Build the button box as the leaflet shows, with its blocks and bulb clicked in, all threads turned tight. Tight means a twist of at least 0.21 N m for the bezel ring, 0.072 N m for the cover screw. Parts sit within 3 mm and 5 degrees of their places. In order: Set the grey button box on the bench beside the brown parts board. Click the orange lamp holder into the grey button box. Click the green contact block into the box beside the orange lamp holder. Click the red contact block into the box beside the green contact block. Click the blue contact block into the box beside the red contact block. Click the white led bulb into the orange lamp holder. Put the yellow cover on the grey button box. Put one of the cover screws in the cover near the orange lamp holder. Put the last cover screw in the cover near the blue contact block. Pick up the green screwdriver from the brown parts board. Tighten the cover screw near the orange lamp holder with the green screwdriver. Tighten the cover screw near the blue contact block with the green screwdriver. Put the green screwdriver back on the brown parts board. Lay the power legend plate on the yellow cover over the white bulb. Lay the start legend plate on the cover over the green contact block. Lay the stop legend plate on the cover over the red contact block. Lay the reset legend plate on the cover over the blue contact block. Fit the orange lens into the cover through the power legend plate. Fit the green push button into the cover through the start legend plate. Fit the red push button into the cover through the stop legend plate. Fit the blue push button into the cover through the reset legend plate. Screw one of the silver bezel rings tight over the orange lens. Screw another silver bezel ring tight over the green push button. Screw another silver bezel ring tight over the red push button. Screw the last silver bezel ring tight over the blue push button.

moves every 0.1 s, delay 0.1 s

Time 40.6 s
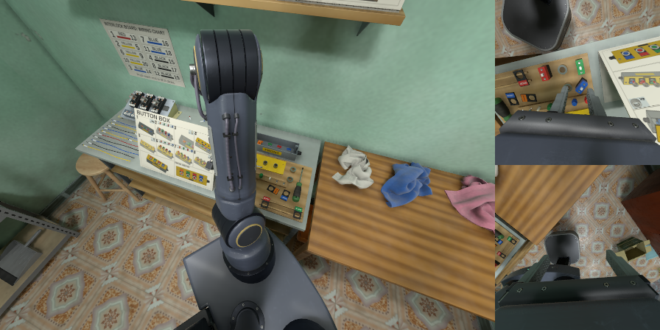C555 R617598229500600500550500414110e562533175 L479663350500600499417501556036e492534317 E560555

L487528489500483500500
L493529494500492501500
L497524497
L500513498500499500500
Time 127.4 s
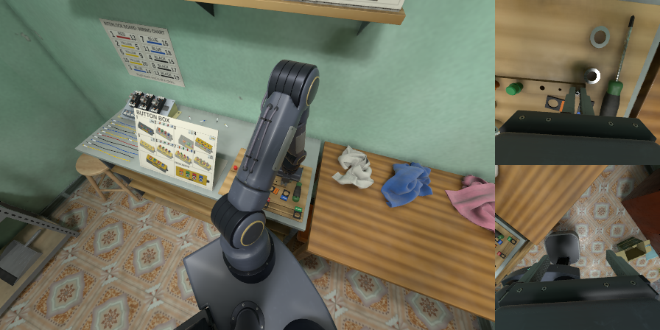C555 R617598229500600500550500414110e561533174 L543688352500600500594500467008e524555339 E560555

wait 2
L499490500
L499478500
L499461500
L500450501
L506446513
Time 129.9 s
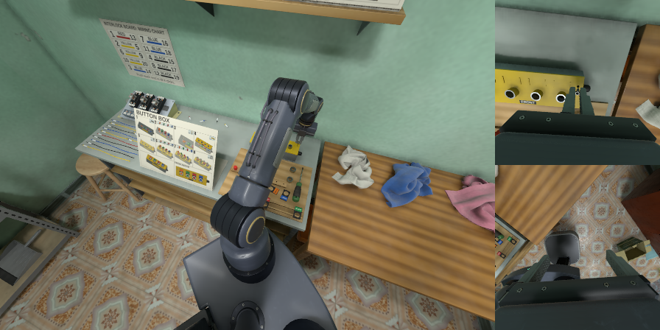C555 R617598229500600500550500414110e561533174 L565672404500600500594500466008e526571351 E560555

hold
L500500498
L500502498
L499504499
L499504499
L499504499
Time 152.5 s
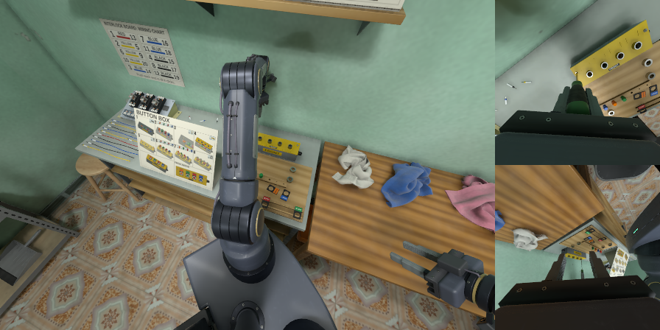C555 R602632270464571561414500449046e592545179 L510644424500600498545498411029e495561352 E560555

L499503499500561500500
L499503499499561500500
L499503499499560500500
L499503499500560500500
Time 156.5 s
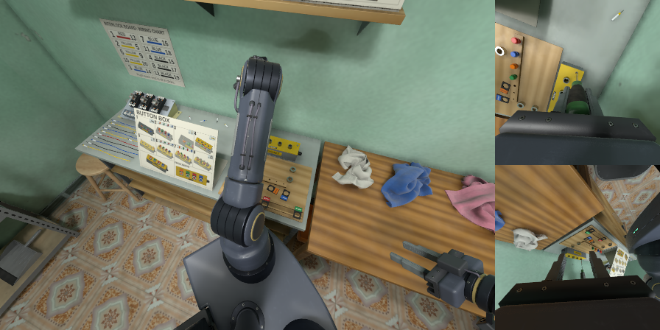C555 R602633270464571561414500449046e592545179 L510645424501600502519498598029e507559349 E560555

L499503499500562499500
L499503499500561499500
L500503499500562500500
L500503499500563500500
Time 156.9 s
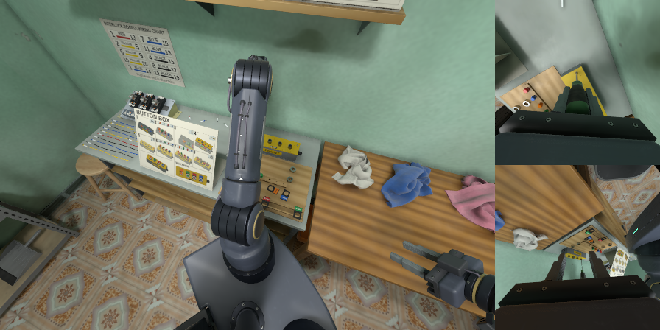C555 R602633270464571561414500449046e592545179 L510645424502600500586498550029e502559350 E560555

L500503499500563500500
L499503499500563499500
L499503499500562499500
L499503499500561499500
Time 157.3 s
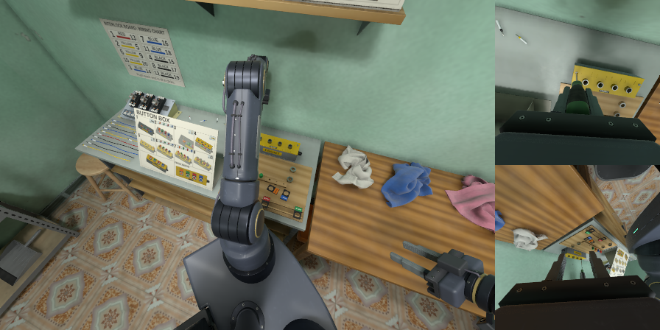C555 R602633270464571561414500449046e592545179 L510645424501600498594498466029e498560351 E560555

L500503499500562500500
L500503499500562500500
L499503499500562500500
L499503499500563500500
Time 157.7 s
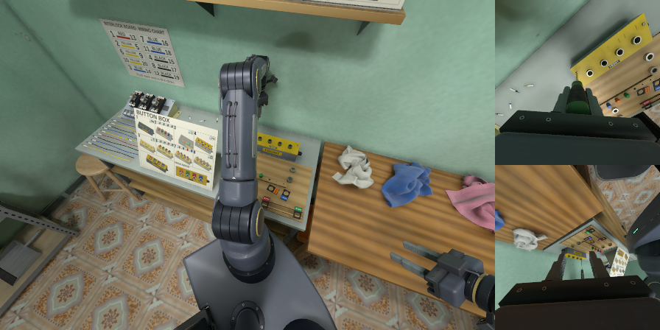C555 R602633270464571561414500449046e592545179 L510645424500600498547498412029e495561352 E560555

L499503499500562500500
L499503499500562500500
L499503499500562500500
L499503499500561500500
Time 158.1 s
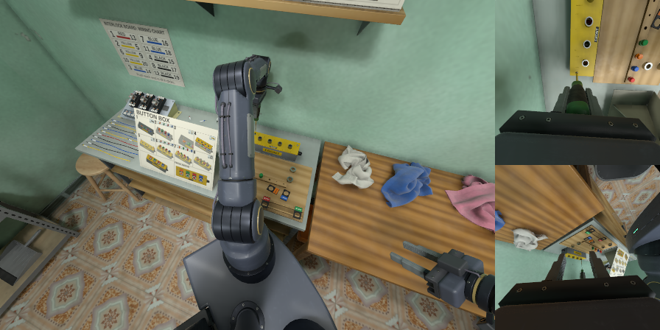C555 R602632270464571561414500449046e592545179 L510645424498600499453498412029e492562352 E560555

L499503499500561500500
L499503499500558500500
L499503499500539500500
hold
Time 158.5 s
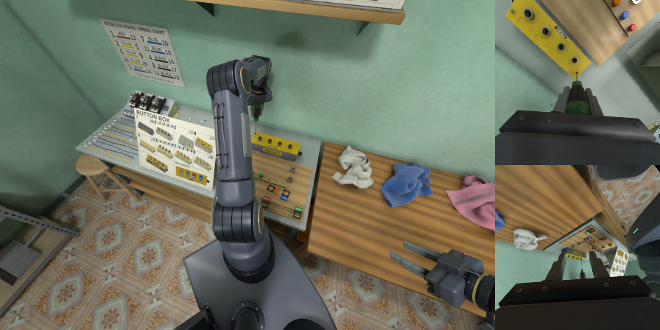C555 R602632270464571561414500449046e592545179 L510645424497600501404498473029e488562352 E560555

hold
L499503499500501500500
hold
L499499499
L499495499500497500500
L499494499500477500500
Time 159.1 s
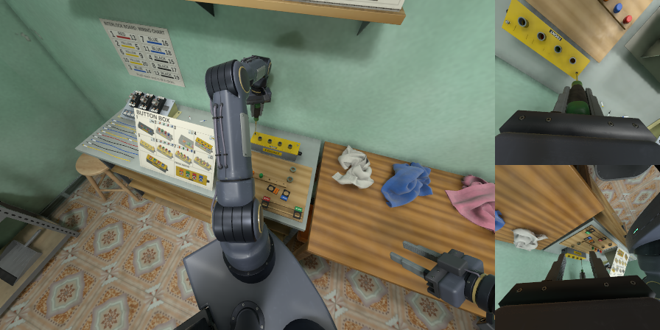C555 R602632270464571561414500449046e592545179 L510645424498600501402498478029e487562352 E560555

L499495499500455500500
L500497499500442500500
L500499499500441500500
L500499498500440500500
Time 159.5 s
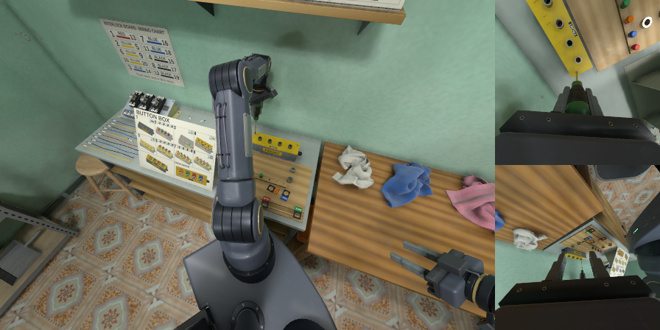C555 R602632270464571561414500449046e592545179 L510643423497600499427498432029e490561352 E560555

L499498498500441500500
L499498498500440500500
L500499499500440500500
L500499499500439500500
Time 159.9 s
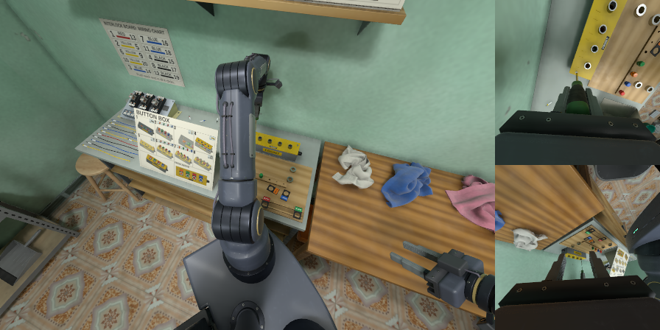C555 R602632270464571561414500449046e592545179 L510643423499600498502498400029e493561352 E560555

L500499499500440500500
L500498499500440500500
L500499498500441500500e504498499
L500499498500440500500
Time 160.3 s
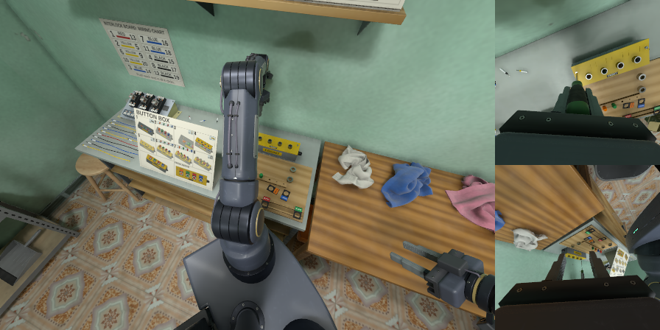C555 R602632270464571561414500449046e592545179 L510643423501600497571498429029e497560351 E560555

L499499499500441500500
L499498500500440500500
L500498499500441500500
L500498499500439500500
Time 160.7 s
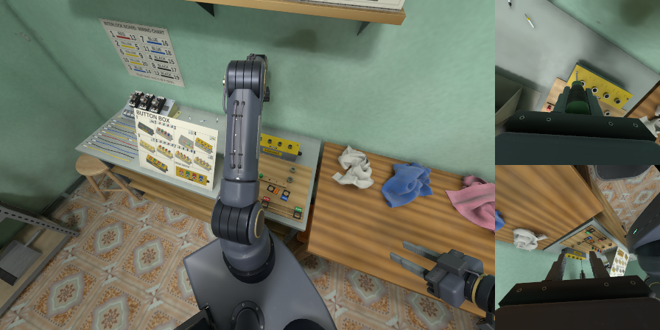C555 R602633270464571561414500449046e592545179 L510644423503600499599497516029e499560350 E560555

L500499499500439500500
L499499499500440500500
L499499498500440501500
L499498499500439500500
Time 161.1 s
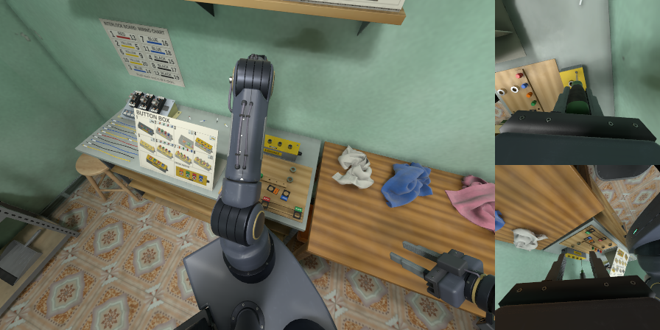C555 R602633270464571561414500449046e592545179 L510644424503600501552498585029e503559349 E560555

L500500499500443500500
L499504499500462500500
L500507498500489500500
L500505499501522500500
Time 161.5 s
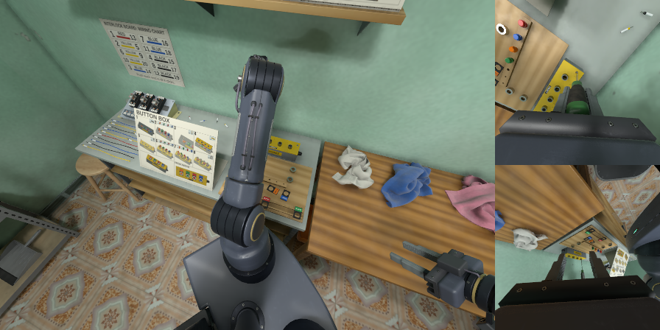C555 R602633270464571561414500449046e592545179 L510644424501600502481498598029e508559349 E560555

L500503499501546500500
L500504499500558500500
L499504499500562500500
L499504499500562500500
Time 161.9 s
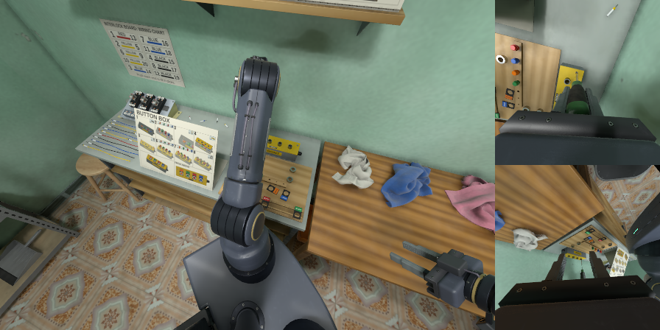C555 R602633270464571561414500449046e592545179 L510645424502600502530498595029e505559350 E560555

L499504499500561499500
L499504499500561500500
L500504499500563500500
L500504499500562500500
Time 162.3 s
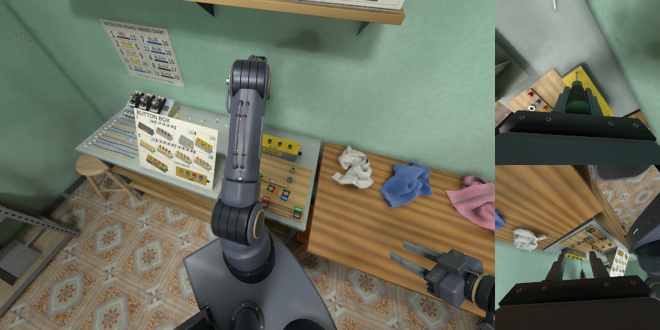C555 R602633270464571561414500449046e592545179 L510645424503600500587498550029e500560351 E560555

L499504499500562499500
L499504499500562499500
L499504499500562500500
L500504499500561500500
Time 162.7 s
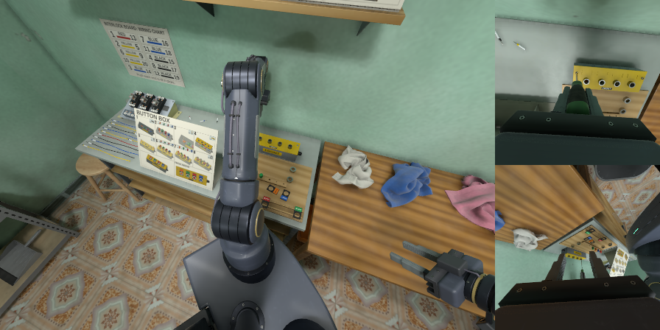C555 R602633270464571561414500449046e592545179 L510645424501600498590498456029e497561352 E560555

L499504499500562500500
L499504499500561500500
L499504499500562500500
L499504499499562500500
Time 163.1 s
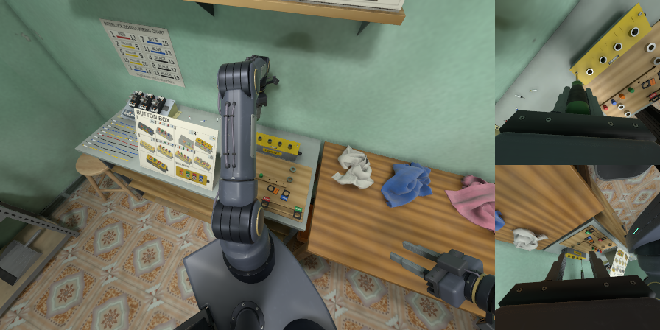C555 R602633270464571561414500449046e592545179 L510645424499600498526498403029e494561352 E560555

L499504499499562500500
L499504499500561499500
L499504499500562499500
L499504499500562500500
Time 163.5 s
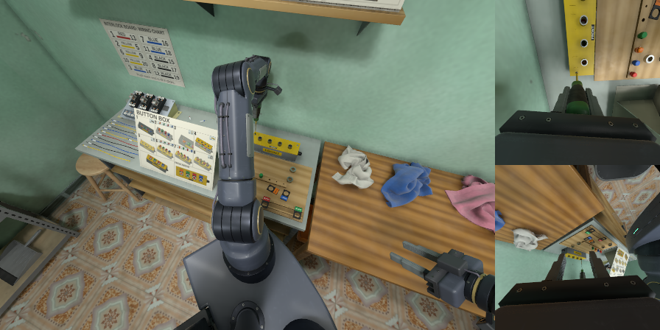C555 R602633270464571561414500449046e592545179 L510645424497600499444498417029e490562353 E560555

L499504499500559500500
L499504499500539500500
L499504499500517500500
hold
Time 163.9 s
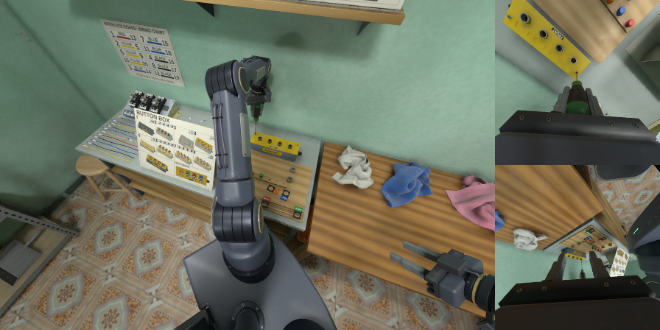C555 R602633270464571561414500449046e592545179 L510645424498600501403498476029e487562353 E560555

hold
L499499499
L499495499500496500500
L499495499500477500500
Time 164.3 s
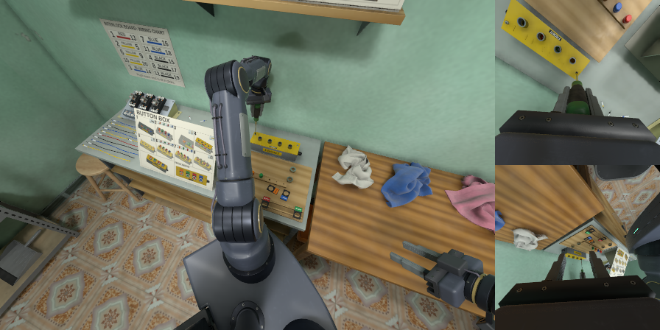C555 R602633270464571561414500449046e592545179 L510645424497600501402498479029e487562353 E560555

L499495499500455500500
L499497499500443500500
L500498499500439500500
L500499498500439500500
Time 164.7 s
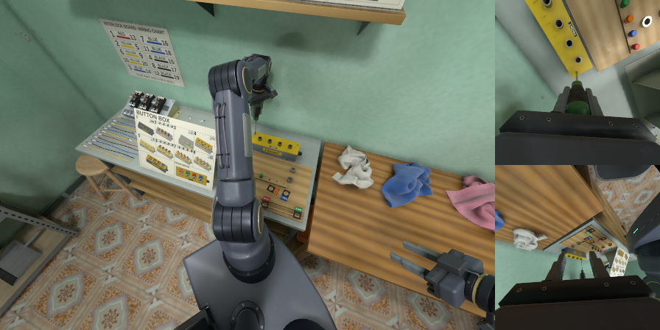C555 R602633270464571561414500449046e592545179 L510644423497600499426498433029e489562352 E560555

L500499498500440500500
L499499498500441500500
L500499499500439500500
L500499499500440500500
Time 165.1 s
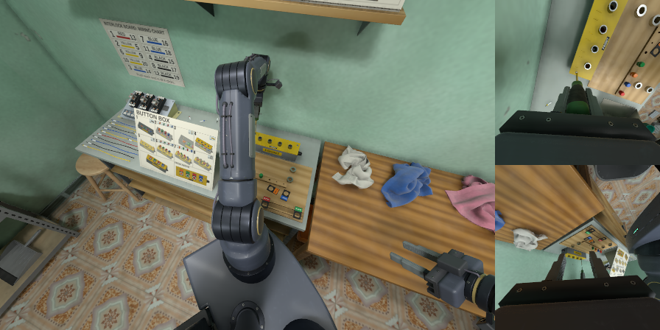C555 R602633270464571561414500449046e592545179 L510644423499600497503498400029e493561352 E560555

L500498499500439500500
L500498499500440500500
L500499498500440500500e504498498
L500499498500439500500
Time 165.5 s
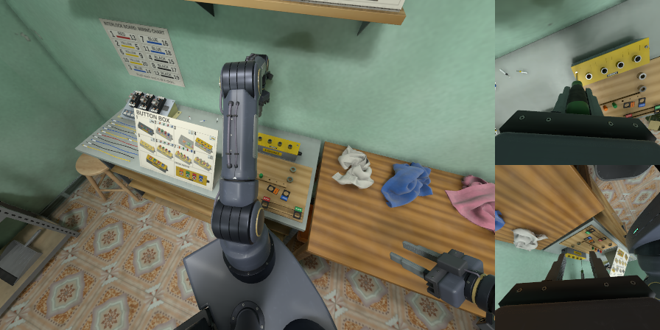C555 R602633270464571561414500449046e592545179 L510644423501600497577497436029e496561352 E560555

L499499499500439500500
L500498499500439500500
L500499499500440500500
L500498499500440500500
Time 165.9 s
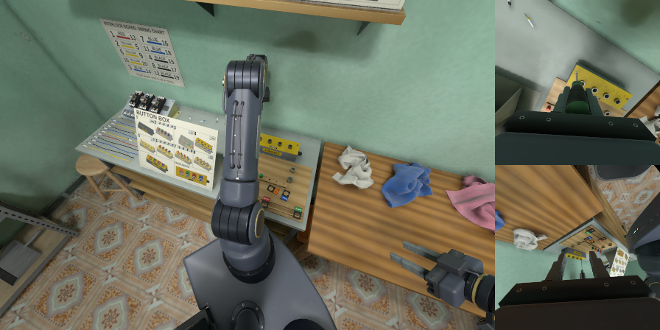C555 R602633270464571561414500449046e592545179 L510644423503600499599497517029e499560351 E560555

L499498499500440500500
L499499499500440501500
L500499499500439501500
L500499499500439500500
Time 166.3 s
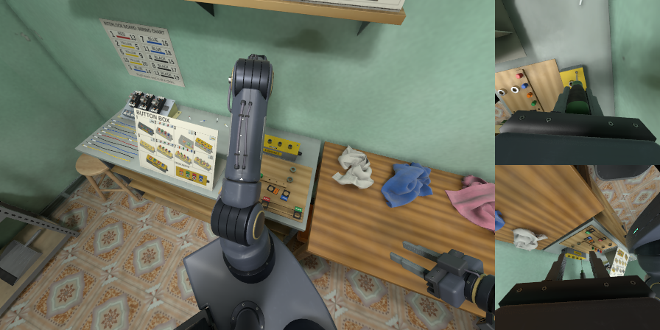C555 R602633270464571561414500449046e592545179 L510644424503600501552498585029e503559349 E560555

L499499499501443500500
L499503499501463500500
L500507499500490500500
L499506499500521500500
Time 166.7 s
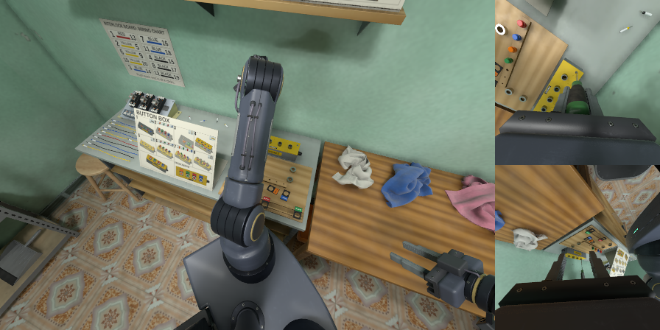C555 R602633270464571561414500449046e592545179 L510644424501600503481498598029e507559348 E560555

L500504499500546500500
L499504499500558500500
L499504499500561500500
L499504499500562499500
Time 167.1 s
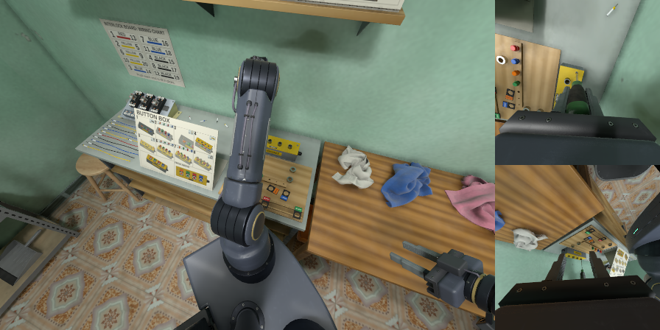C555 R602633270464571561414500449046e592545179 L510645424501600502520498598029e505559350 E560555

L499504499500561499500
L500504499500561500500
L500504499500562500500
L499504499500562500500
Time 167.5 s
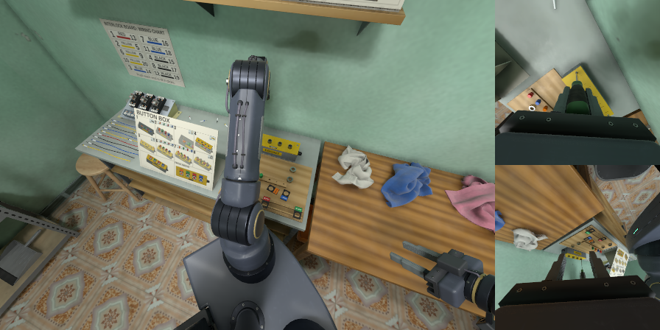C555 R602633270464571561414500449046e592545179 L510645424502600499592498540029e500560351 E560555

L499504499500562499500
L499504499500562499500
L499504499500562500500
L500504499500561500500
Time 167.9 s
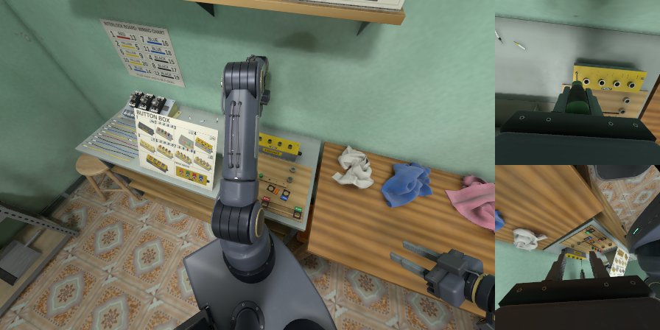C555 R602633270464571561414500449046e592545179 L510645424501600498590498456029e496561352 E560555

L499504499500560500500
L499504499500561499500
L499504499500563499500
L499504499500562500500
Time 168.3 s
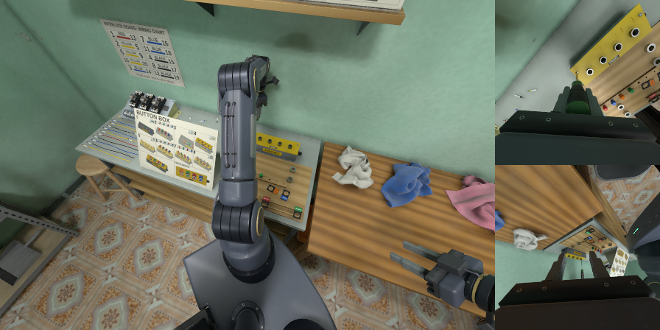C555 R602633270464571561414500449046e592545179 L510645424499600498527498404029e493562353 E560555

L499504499500562500500
L499504499500562500500
L499504499500561500500
L499504499500561500500
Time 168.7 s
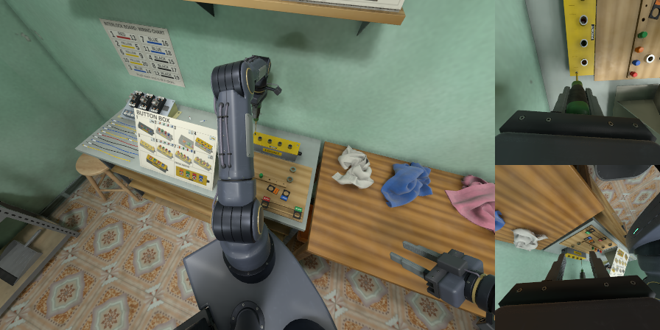C555 R602633270464571561414500449046e592545179 L510645424498600499444498417029e490562353 E560555

L499504499500557500500
L499504499500537500500
L499504499500516500500
hold
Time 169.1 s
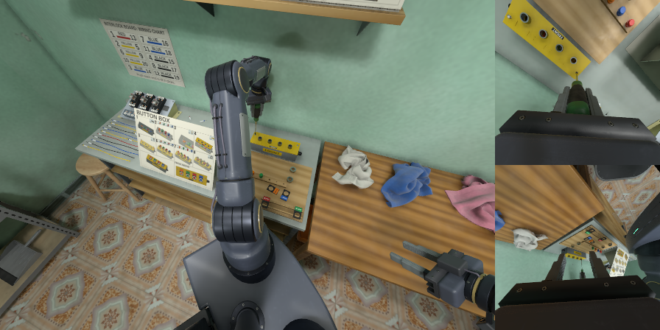C555 R602633270464571561414500449046e592545179 L510645424497600501403498475029e487562353 E560555

hold
L499500499
L499496499500497499500
L499495499500477499500
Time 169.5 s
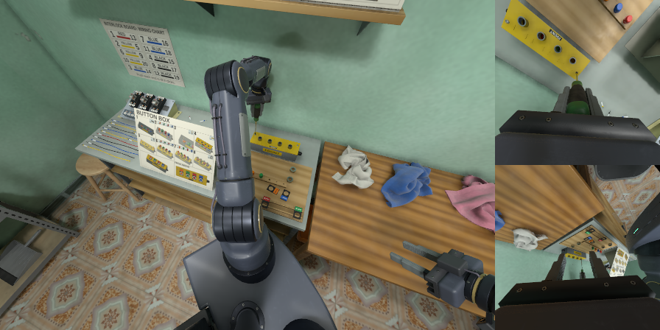C555 R602633270464571561414500449046e592545179 L510645424497600501403498478029e487562353 E560555

L499495499500455500500
L499497499500443500500
L500498499500441500500
L500499498500440500500e506501501
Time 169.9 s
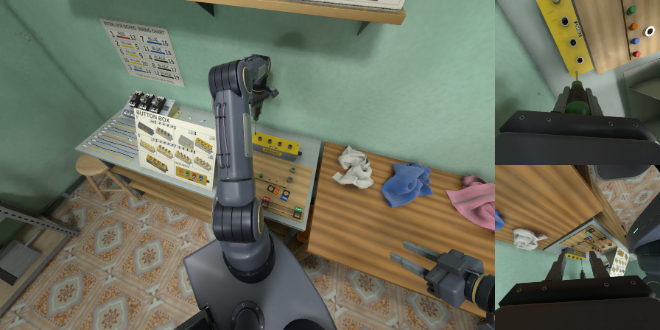C555 R602633270464571561414500449046e592545179 L510644424498600500427498432029e489562352 E560555

L500499498500440500500
L499499498500440500500
L500498499500440500500
L500498499500440500500
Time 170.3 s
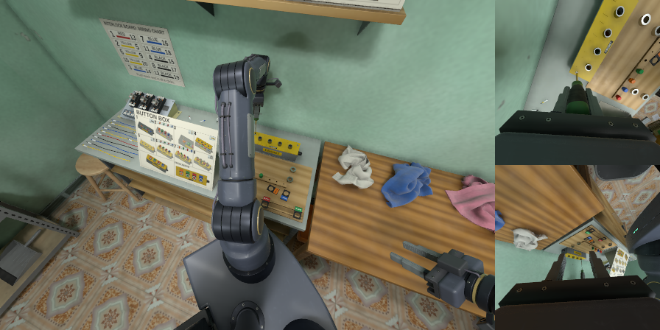C555 R602632270464571561414500449046e592545179 L510644423499600498514498401029e492561352 E560555

L500499499500440500500
L500499498500440500500
L500499498500441500500
L500498499500440500500
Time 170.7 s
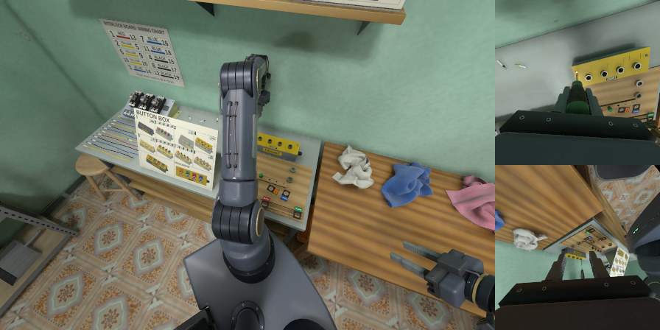C555 R602632270464571561414500449046e592545179 L510644423501600498584498445029e495561352 E560555

L500498499500439500500
L500499499500440500500
L499499499500440500500
L499499499500440500500
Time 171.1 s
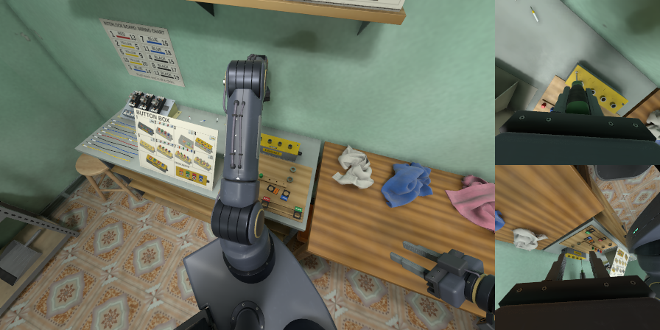C555 R602632270464571561414500449046e592545179 L510644423503600499596498528029e499560351 E560555

L500499499501441500500
L500499499501440500500
L499498499500439500500
L499498499500439500500
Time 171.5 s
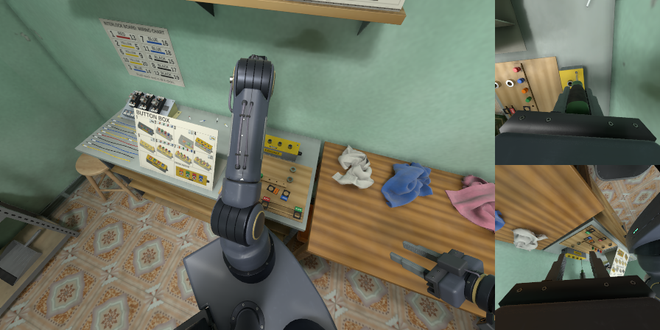C555 R602632270464571561414500449046e592545179 L510644424502600502542498591029e503558349 E560555

L499499499500444500500
L500504499500463500500
L500507499500489500500
L500506499501522500500
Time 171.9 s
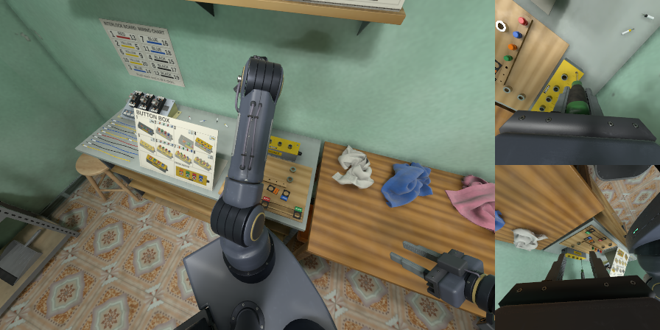C555 R602633270464571561414500449046e592545179 L510645424501600502479498598029e507559349 E560555

L499504499501546500500
L499504499500559500500
L499504499500561500500
L499504499500561499500
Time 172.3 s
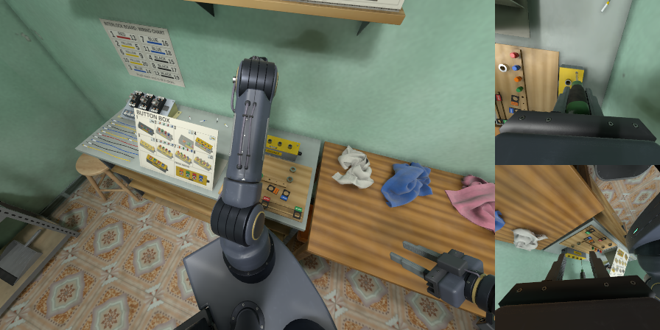C555 R602633270464571561414500449046e592545179 L510645424502600501540498592029e505559350 E560555

L499504499500562499500
L500504499500563500500
L500504499500562500500
L499504499500561500500
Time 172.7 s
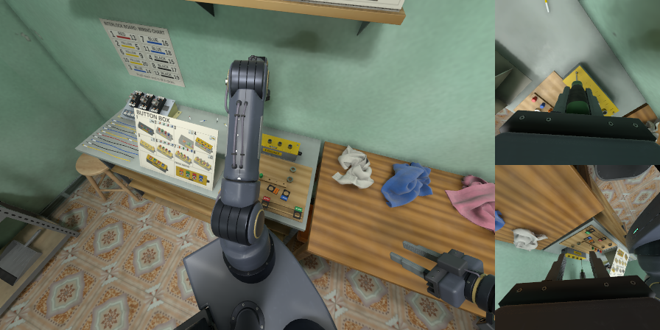C555 R602633270464571561414500449046e592545179 L510645424502600500592498539029e500560351 E560555

L499505499500561499500
L499505499500562499500
L499505499500562500500
L500505499500562500500
